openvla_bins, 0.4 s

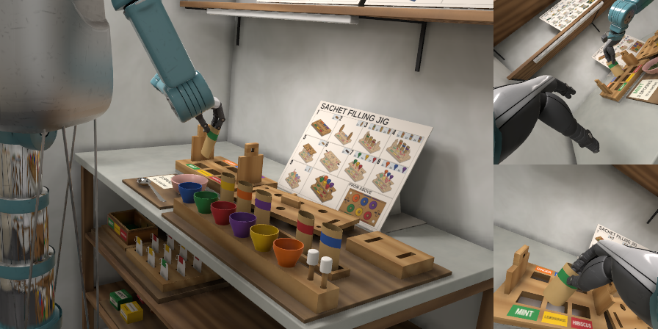R -109 -110 1605, 7 78 62, 93 -28 25, 0, tips 14 39 124, 20 55 125, 4 54 125. L -490 -219 1692, 43 82 36, -86 50 -10, 96, tips 15 12 123, 21 -106 124, 4 -106 125. Base. Camera 495, 7 -96 -26

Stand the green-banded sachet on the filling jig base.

105 133 161 136 107 81 0 128 128 128 128 128 128 128 128 128 128 128 128 128 128 128 255 128 128 128 128 128 128 128 128 128 128 128 128
